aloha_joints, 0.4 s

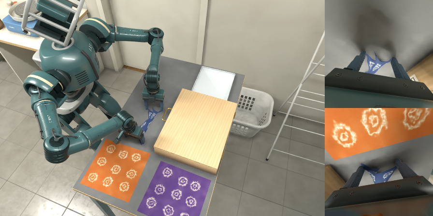R joints 94 44 -112 113 -92 64 -22, 403 -147 13, 1 13 -99, -100 1 -1, 90. L joints 74 33 -88 106 -104 77 -4, 420 67 14, 4 -17 -98, 98 22 1, 73. Torso joints 351. Base. Camera 827 -661 1091, -27 55 -79, 92 38 -5
[1.299, 0.582, -1.534, 1.858, -1.808, 1.351, -0.072, 0.67, 1.641, 0.770, -1.954, 1.969, -1.608, 1.123, -0.380, 0.82, 0.351, 0.000, 0.000, 0.000]

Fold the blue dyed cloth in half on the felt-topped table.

[1.269, 0.574, -1.559, 1.831, -1.834, 1.324, -0.084, 0.67, 1.621, 0.760, -1.959, 1.943, -1.575, 1.128, -0.396, 0.85, 0.348, 0.000, 0.000, 0.000]
